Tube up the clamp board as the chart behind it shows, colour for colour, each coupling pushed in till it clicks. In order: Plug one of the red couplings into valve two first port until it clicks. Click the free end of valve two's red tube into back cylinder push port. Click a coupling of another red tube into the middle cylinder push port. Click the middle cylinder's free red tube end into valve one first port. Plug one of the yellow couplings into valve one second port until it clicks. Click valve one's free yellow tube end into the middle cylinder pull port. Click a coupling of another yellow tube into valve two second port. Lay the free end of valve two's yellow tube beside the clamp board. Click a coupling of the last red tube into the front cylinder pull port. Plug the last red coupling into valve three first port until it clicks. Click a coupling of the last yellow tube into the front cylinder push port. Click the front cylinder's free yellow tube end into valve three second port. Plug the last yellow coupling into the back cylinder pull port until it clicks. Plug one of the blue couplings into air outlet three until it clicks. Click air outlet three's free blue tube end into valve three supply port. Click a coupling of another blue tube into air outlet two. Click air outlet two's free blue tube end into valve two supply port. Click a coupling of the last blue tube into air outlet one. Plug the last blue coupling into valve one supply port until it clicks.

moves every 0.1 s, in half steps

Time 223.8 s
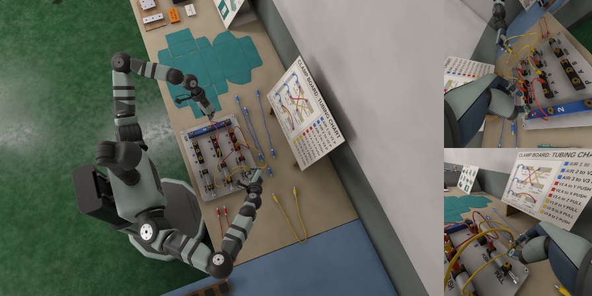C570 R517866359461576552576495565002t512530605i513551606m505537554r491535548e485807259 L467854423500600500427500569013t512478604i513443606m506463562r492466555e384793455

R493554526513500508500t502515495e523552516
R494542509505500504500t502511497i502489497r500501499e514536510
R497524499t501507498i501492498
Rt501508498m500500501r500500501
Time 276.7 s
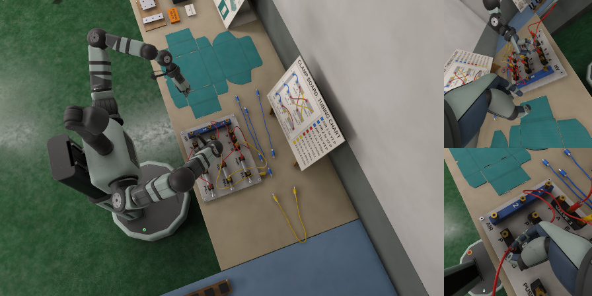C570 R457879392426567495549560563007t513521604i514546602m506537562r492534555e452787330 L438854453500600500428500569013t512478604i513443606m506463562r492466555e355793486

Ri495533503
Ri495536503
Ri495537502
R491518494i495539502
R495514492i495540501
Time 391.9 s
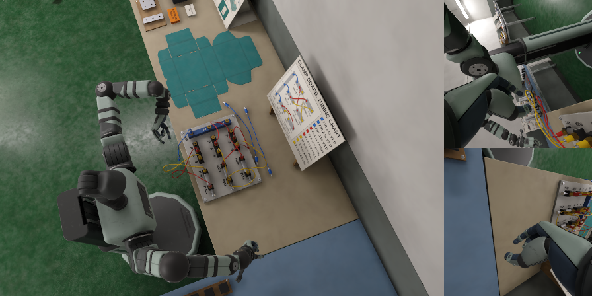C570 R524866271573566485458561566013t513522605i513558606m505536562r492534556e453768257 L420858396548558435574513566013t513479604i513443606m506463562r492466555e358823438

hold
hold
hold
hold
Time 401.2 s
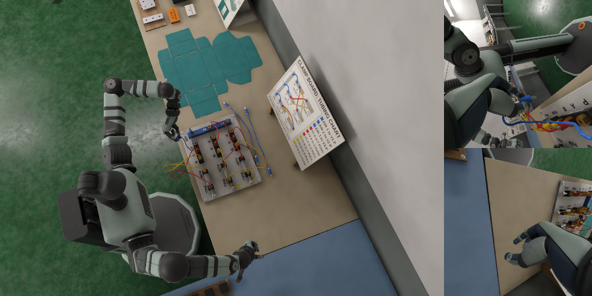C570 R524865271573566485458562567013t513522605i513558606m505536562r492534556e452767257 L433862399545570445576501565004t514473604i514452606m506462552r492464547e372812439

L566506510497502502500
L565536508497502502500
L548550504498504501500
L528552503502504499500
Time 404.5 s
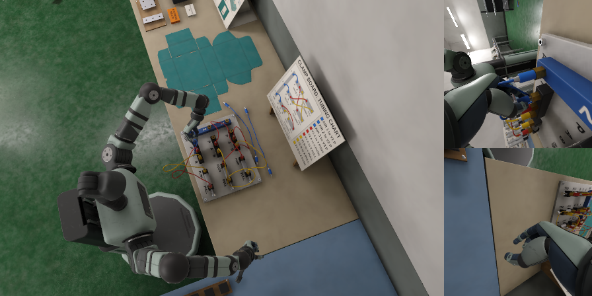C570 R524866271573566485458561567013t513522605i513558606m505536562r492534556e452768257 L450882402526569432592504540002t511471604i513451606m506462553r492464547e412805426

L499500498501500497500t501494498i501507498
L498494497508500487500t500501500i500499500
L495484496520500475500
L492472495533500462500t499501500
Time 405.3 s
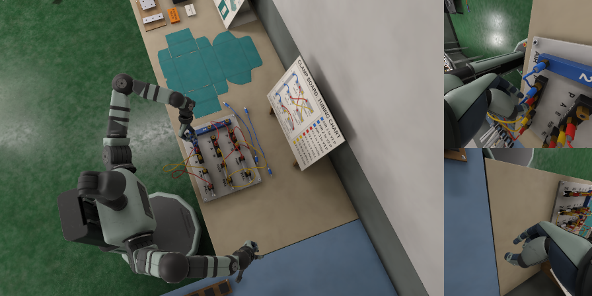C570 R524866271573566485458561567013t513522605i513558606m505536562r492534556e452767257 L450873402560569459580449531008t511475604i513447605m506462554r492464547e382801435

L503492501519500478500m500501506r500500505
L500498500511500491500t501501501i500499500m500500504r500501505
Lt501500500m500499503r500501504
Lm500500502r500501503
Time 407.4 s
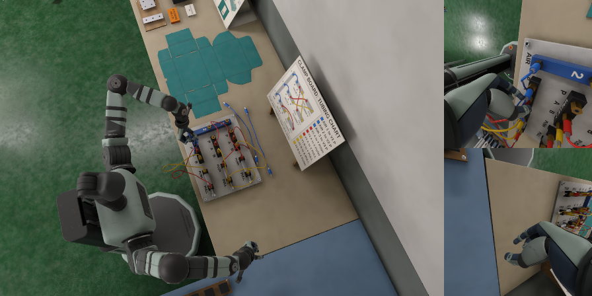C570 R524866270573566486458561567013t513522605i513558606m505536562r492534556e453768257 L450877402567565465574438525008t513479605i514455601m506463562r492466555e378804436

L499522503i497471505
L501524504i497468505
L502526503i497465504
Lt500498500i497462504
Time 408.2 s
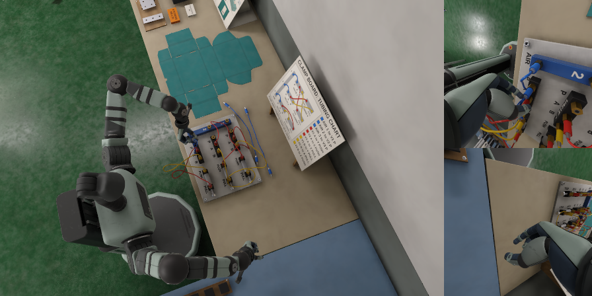C570 R524866270573566486458561567013t513522605i513558606m505536562r492534556e453768257 L450877402567565465574438525009t513478605i513450603m506463562r492466555e378804436

Lt500501500
L501524504i499461499
hold
L501526504
L501528504
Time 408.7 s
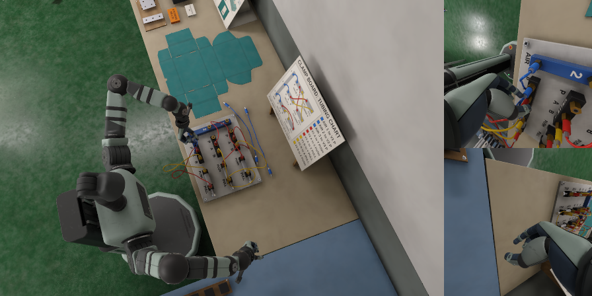C570 R524866270573566486458561567013t513522605i513558606m505536562r492534556e453768257 L450877402567565464574438526010t513478605i513448603m506463562r492466555e379804436

hold
Li500462500
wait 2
L499520503
L499510503
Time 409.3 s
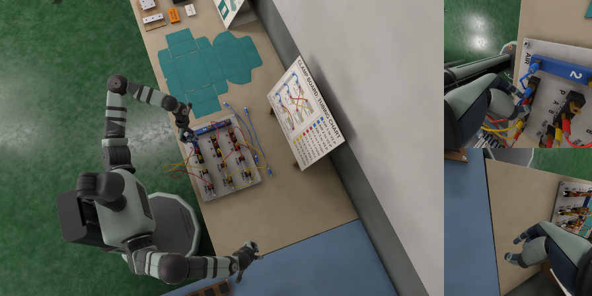C570 R524866270573566486458561567013t513522605i513558606m505536562r492534556e453768257 L450877402567565465574438526011t513478605i513447605m506463562r492466555e379803436

L498496501
L498486501i501465498
L497488499i501484498
L496488498501500497500i500520501
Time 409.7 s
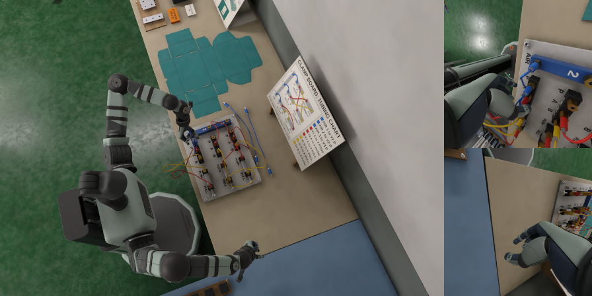C570 R525866271573567485458561567013t513522605i513558606m505536562r492534556e452768257 L451875403566566465575439526028t513478605i513413604m506463562r492466555e378802436

Li499528502
Li499523500
Li500512499
hold
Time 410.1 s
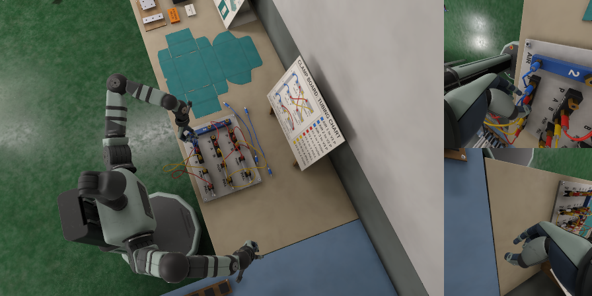C570 R524866271573566485458561567013t513522605i513558606m505536562r492534556e452767257 L450874403567566465574438526014t513479605i512441606m506463562r492466555e378802436

L495492508
L490474521
L500460522502504496500
L523454506508514490500
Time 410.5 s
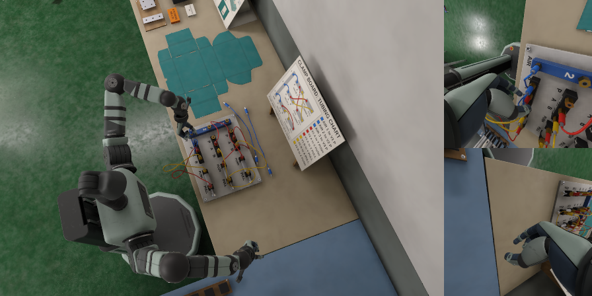C570 R524866271573566485458561567013t513522605i513558606m505536562r492534556e452767257 L449870406567566465574438526013t513478605i513443605m506463562r492466555e376801435

L553462482513526484500
L580480458520538475500
L589494447525546469500
L579500449526550466500
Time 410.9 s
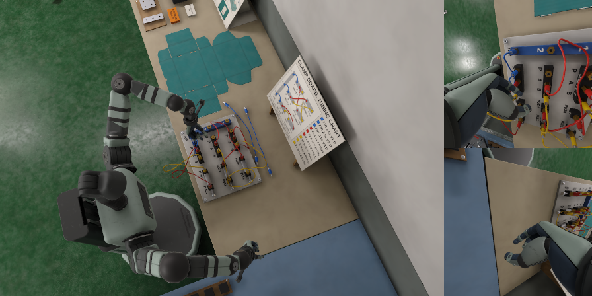C570 R524866271573566485458561567013t513522605i513558606m505536562r492534556e452768257 L465864399567560455565424496013t513478605i513443605m506463562r492466555e388792430

L565500457528550465500
L556498466528552465500
L551500469528552465500
L548500471526550466500
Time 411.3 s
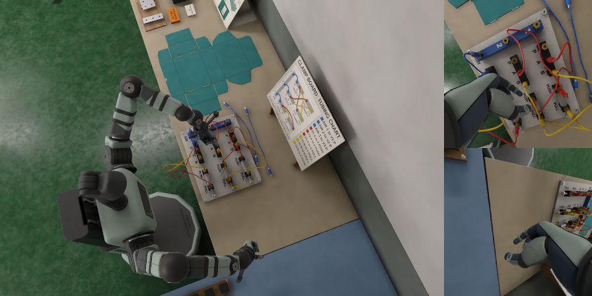C570 R524866271573566485458561567013t513522605i513558606m505536562r492534556e452767257 L479864390561554442535416459013t513478605i513443605m506463562r492466555e399788424

L545500473526548466500
L541498475524546468500
L528500481518536476500
L512500492510516489500
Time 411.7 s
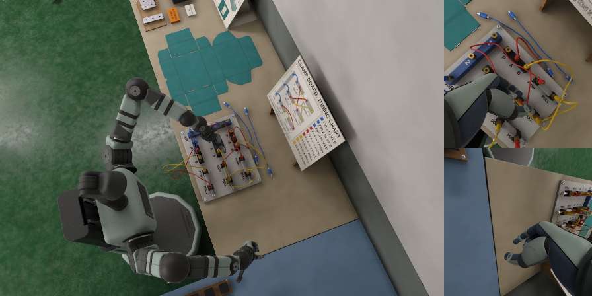C570 R524866271573566485458561567013t513522605i513558606m505536562r492534556e452767257 L487864385552552433502420439013t513478605i513443605m506463562r492466555e404787421

L502498499502504496500
L497498499
hold
hold
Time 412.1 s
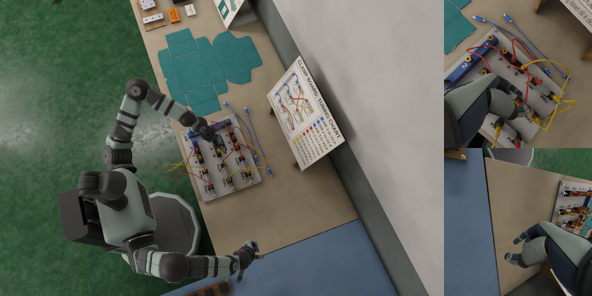C570 R524866271573566485458561567013t513522605i513558606m505536562r492534556e452767257 L488864385551552432497422438013t513478605i513443605m506463562r492466555e404787421

B501500500
B508500500
B520500500
B531501500
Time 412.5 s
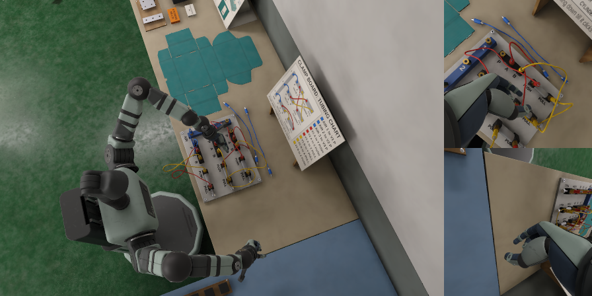C570 R527865271574566486458562567013t513522605i513558606m505536562r492534556e456768258 L490863385551552432496422438013t513478605i513443605m506463562r492466555e408787422

B536501500
B533501500
B522501500
hold
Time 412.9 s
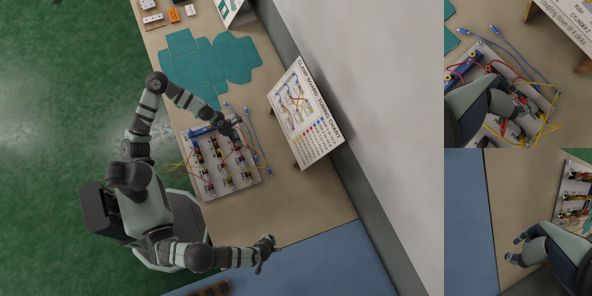C570 R542867278573567485457561566013t513522605i513558606m505536562r492534556e468767263 L506865392550553432498422438013t513478605i513443605m506463562r492466555e420787427

hold
hold
hold
hold
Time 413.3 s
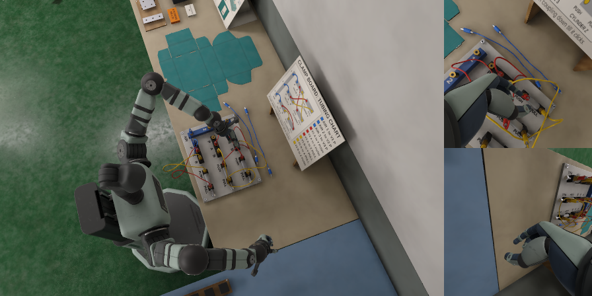C570 R539865277573566486458561567013t513522605i513558606m505536562r492534556e468767263 L503863391551552432497422438013t513478605i513443605m506463562r492466555e420787427

hold
hold
hold
hold
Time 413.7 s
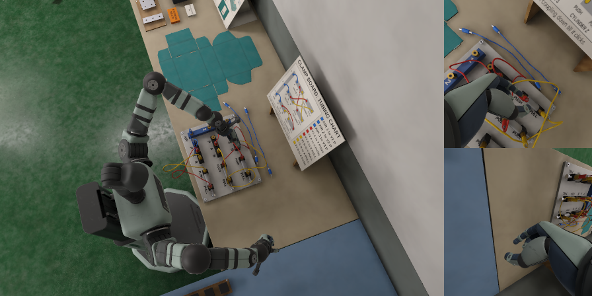C570 R540866277573566485458561567013t513522605i513558606m505536562r492534556e468767263 L504864391551552432497422438013t513478605i513443605m506463562r492466555e420787427

hold
L520500490510522486500
L538500478523542473500
L545500473529550467500
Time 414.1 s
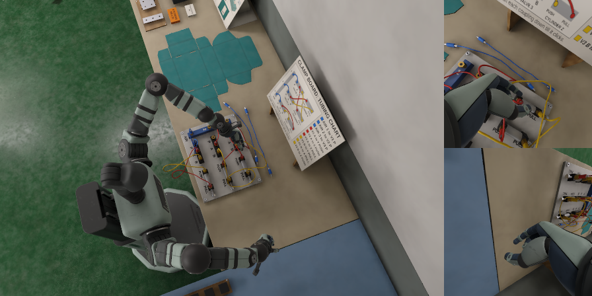C570 R540866277573566485458561567013t513522605i513558606m505536562r492534556e468767263 L509864388543554428474431433013t513478605i513443605m506463562r492466555e422787426

L545498470526550466500
L545498470526550466500
L548500471526550466500
L551504469526550466500
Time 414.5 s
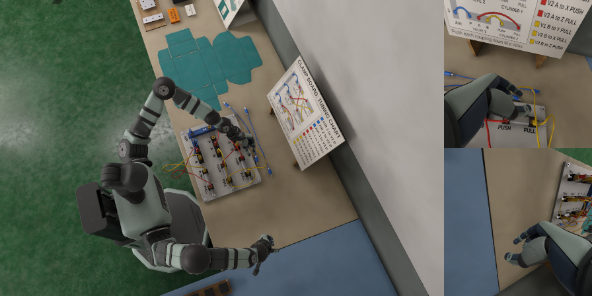C570 R540866277573566485458561567013t513522605i513558606m505536562r492534556e468767263 L518864382531559425439452437013t513478605i513443605m506463562r492466555e429790423

L556508466526550466500
L562520460528550465500
L564538458526548466500
L562566460525546469500
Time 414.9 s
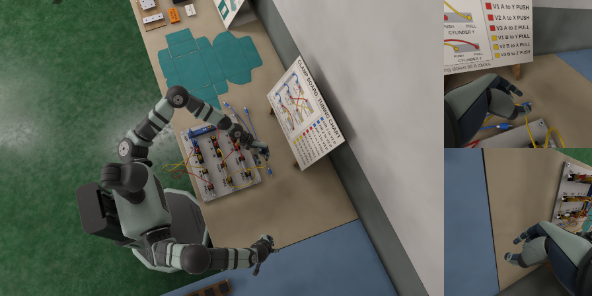C570 R540866277573566485458561567013t513522605i513558606m505536562r492534556e468767263 L533871372517569429408486463013t513478605i513443605m506463562r492466555e441797418

L554584465521538474500
L536588474514526481500
L519580485507514488500
L506562494
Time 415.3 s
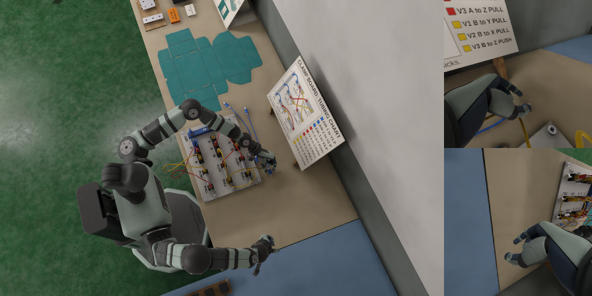C570 R540866277573566485458561567013t513522605i513558606m505536562r492534556e468767263 L541890367514573433402500480013t513478605i513443605m506463562r492466555e453814412

L499544498
L498522501500500500500
L498506501
hold
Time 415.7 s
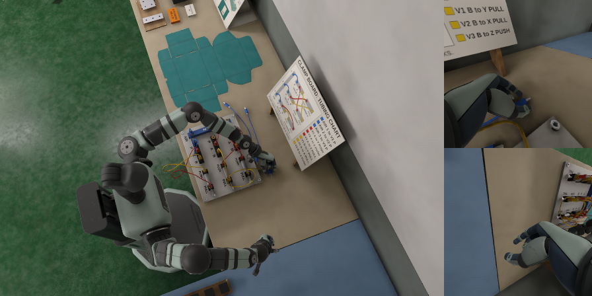C570 R540866277573566485458561567013t513522605i513558606m505536562r492534556e468767263 L541894367514573433402500480013t513478605i513443605m506463562r492466555e454818411

hold
hold
hold
L497496502
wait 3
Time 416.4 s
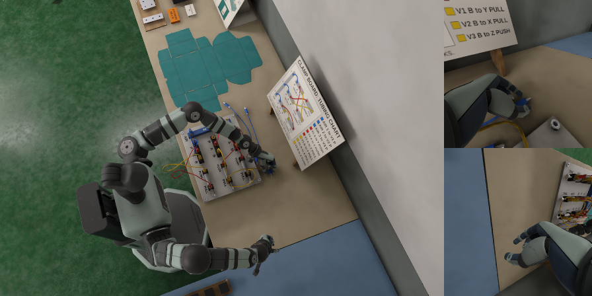C570 R540866277573566485458561567013t513522605i513558606m505536562r492534556e468767263 L541894368514573433402500480013t513478605i513443605m506463562r492466555e454818411

L502506506504490499500
L505514511508482502500
L503518508506486501500
L499516503
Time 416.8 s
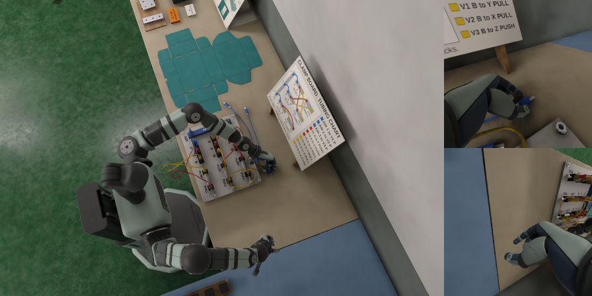C570 R540866277573566485458561567013t513522605i513558606m505536562r492534556e468767263 L542896369518576437404500472013t513478605i513443605m506463562r492466555e455818410

L498510501
hold
hold
L497506499t499498500i500502500
L497508499t499495500i500505500
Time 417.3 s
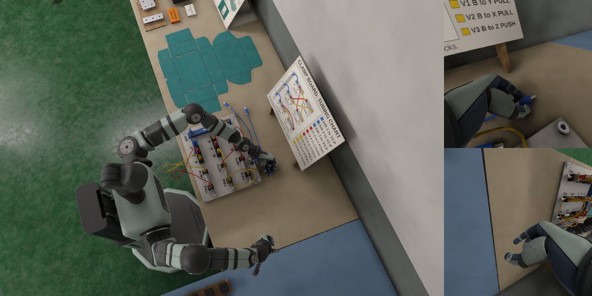C570 R540866277573566485458561567013t513522605i513558606m505536562r492534556e468767263 L542897369520575437404500471013t514479605i513443605m506463562r492466555e455819410

hold
L496508501501500502500t498494500i500505500
L494508499t498494500i500506500
Lt498494500i500507500
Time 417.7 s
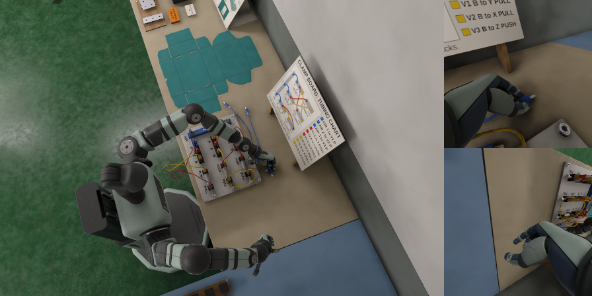C570 R540866277573566485458561567013t513522605i513558606m505536562r492534556e468767263 L543897370520576438405501470007t514474605i513446606m506463562r492466555e455819410

Lt498493499i500507499
Li501507499
Lt499493498i501508498
Lt500489496i502513495m500500498r500500498
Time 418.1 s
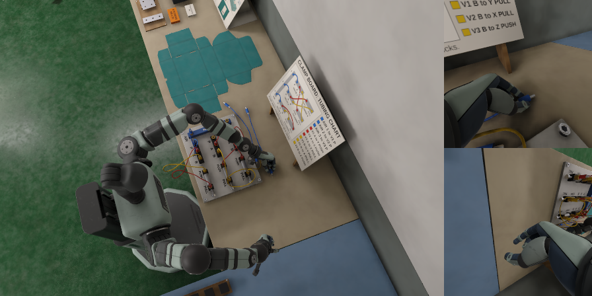C570 R540866277573566485458561567013t513522605i513558606m505536562r492534556e468767263 L543897370520576438405501470003t514471605i513449607m506463562r492466555e455819410

Lt500485495i502516494m500500497
Lt500486495r500500497
L494506499m500500497
L498490501r500500498
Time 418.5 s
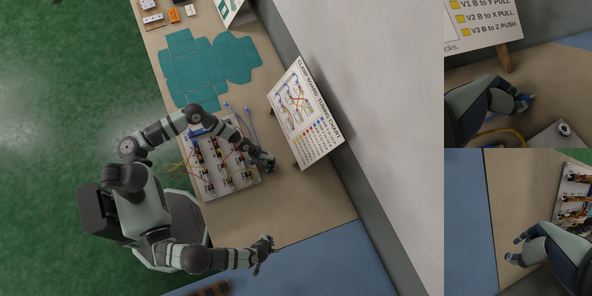C570 R540866277573566485458561567013t513522605i513558606m505536562r492534556e468767263 L543897369520576438405501470002t514471605i513450606m506463559r492466552e455819409

L505468504
L515436509501500502500t500488496i502513496m500500497r500500498
L519410518502498503500t500492497i501509497r500500498
L512394533503492508500t500493498i501508498r500500498
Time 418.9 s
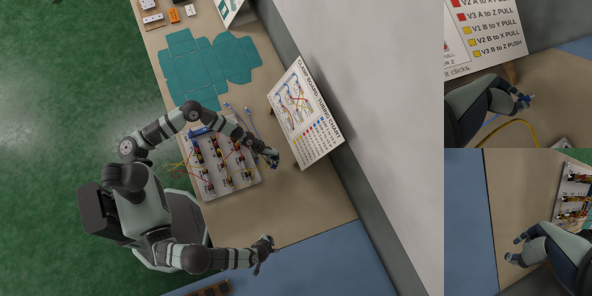C570 R540866277573566485458561567013t513522605i513558606m505536562r492534556e468767263 L546886372519577439405499470002t513471605i513449606m506463556r492466551e454811409

L498386549505486516500m500500498r500499498
L483398569506480524500m500500499
L471416588510476529500t501492498
L464446602511470536500
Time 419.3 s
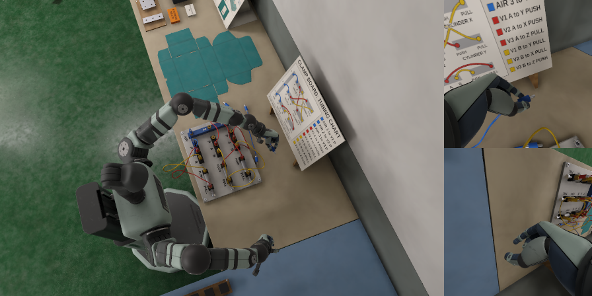C570 R540866277573566485458561567013t513522605i513558606m505536562r492534556e468767263 L542863389513584446413483453003t513472605i513450606m506463555r492465549e447795409

L460472610513464542500t501490497i502510497
L456490601516462547500t501489496i502511496r500499499
L450496588517460548500t501488496i502512496m500500499
L441500570517460548500t501487496i502514495
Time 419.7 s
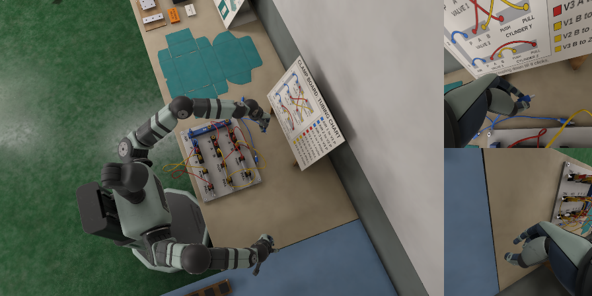C570 R540866277573566485458561567013t513522605i513558606m505536562r492534556e468767263 L533861409499590456436466431003t513471605i513450606m506463555r492464548e448790402

L433500558517460548500t501485495m500500498r500500499
L429500549517460548500
L427500545517458548500
L426502544517460548500t502486495
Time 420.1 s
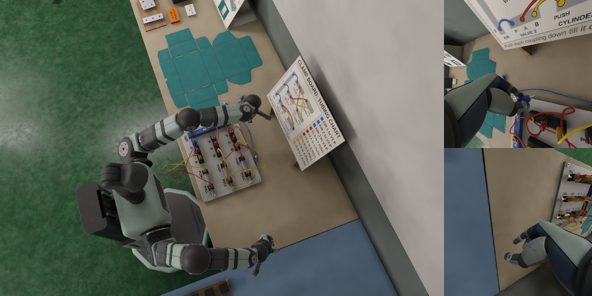C570 R540866277573566485458561567013t513522605i513558606m505536562r492534556e468767263 L516861422476590464481459411002t513471605i513450606m506463553r492464547e454794391

L425504542516462550500
L420504542517460551500
L414502544517460551500
L403500549515462548500
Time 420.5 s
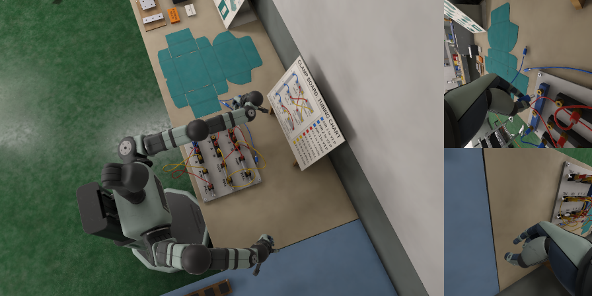C570 R541866277573566485458561567013t513522605i513558606m505536562r492534556e468767263 L498861432455582464523471407002t514471605i513450606m506463553r492464547e461807386

L394500553516462547500t501487496
L394500538515466541500t501489497i502512496
L401502517509472532500t501487496i502513495
L428500497506482520500t501485495i502514495
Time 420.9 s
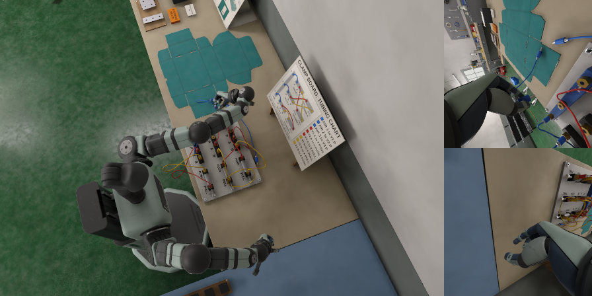C570 R540866277573566485458561567013t513522605i513558606m505536562r492534556e468767263 L476861438443571458550489414002t514471605i513450606m506463553r492464547e463812385

L461500485503490512500t501489496i502511496m500499500
L481500479502496506500t501491497i502509497
L486502478502498506500t501493498i501507498m500500501
L485508469502496506500r500500501
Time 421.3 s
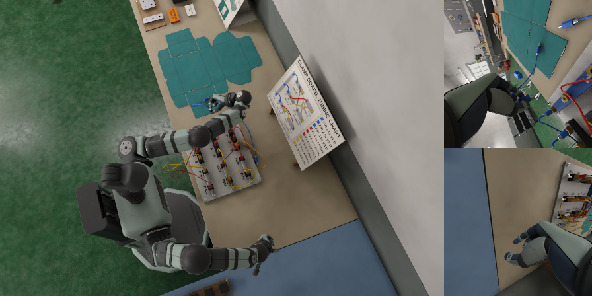C570 R540866277573566485458561567013t513522605i513558606m505536562r492534556e468767263 L472861433441568457554494416003t514471605i513450606m506462553r492464547e463810380

L479518461503494508500m500501502
L477538458504492509500r500500502
L479558461504492509500
L486558475502494506500
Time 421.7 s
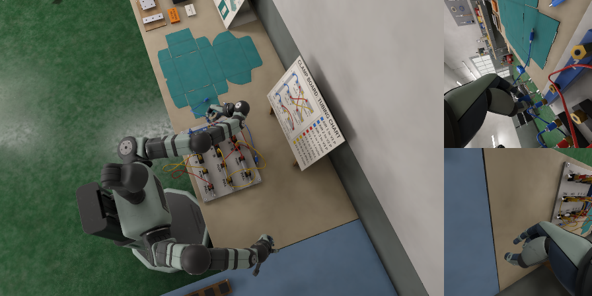C570 R540866277573566485458561567013t513522605i513558606m505536562r492534556e468767263 L468871425439565455559499419003t514471605i513449606m506463555r492464549e464813375

L492548488
L496528498
L496510501
hold
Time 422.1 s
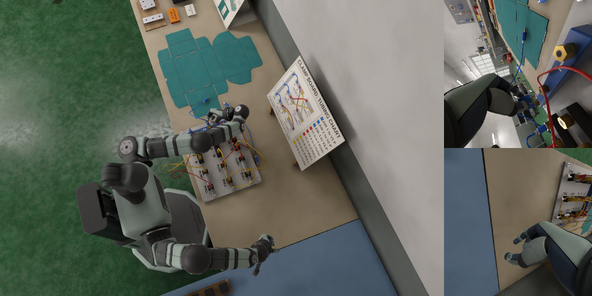C570 R540866277573566485458561567013t513522605i513558606m505536562r492534556e468767263 L468876424439565455559500419003t514471605i513449606m506463555r492464549e465816377

hold
hold
L498500501
hold
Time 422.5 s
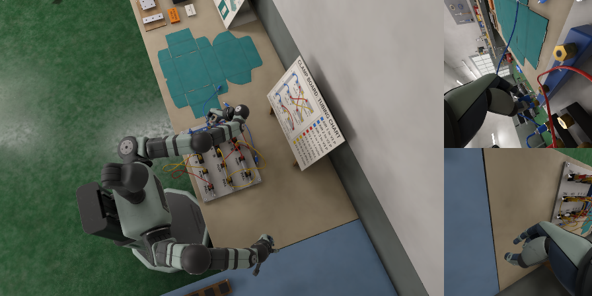C570 R540866277573566485458561567013t513522605i513558606m505536562r492534556e468767263 L468876424439565455559500419003t514472605i513449606m506463555r492464549e465816377

hold
hold
L498506504499500503500
L499514506498500504500
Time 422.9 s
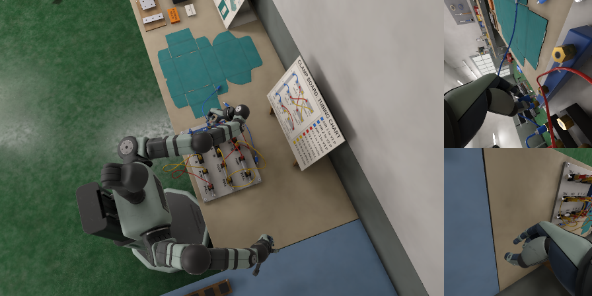C570 R540866277573566485458561567013t513522605i513558606m505536562r492534556e468767263 L468876424439565455559500419003t514472605i513449606m506463555r492464549e465817377

L499518506498500504500
L498514504
L496510501
L497508499
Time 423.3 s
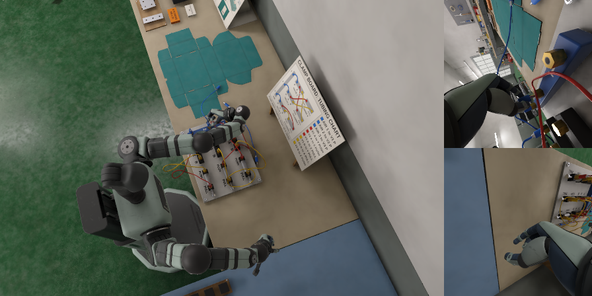C570 R540866277573566485458561567013t513522605i513558606m505536562r492534556e468767263 L468880425437563454559500419003t514472605i513449606m506463555r492464549e465820378

L497508499
L497506499
hold
Lt502491498i502509497
